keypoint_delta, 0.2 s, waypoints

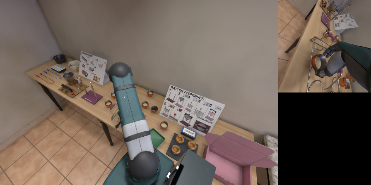R -127 861 546, 17 98 12, -55 0 83, 62, tips 15 8 125, 21 85 126, 4 85 126. Base. Head -52 45. Camera 935, 0 71 71, 100 0 0

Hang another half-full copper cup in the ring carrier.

R515467496499501493499501504t500498500i500503500m500503500 E500500
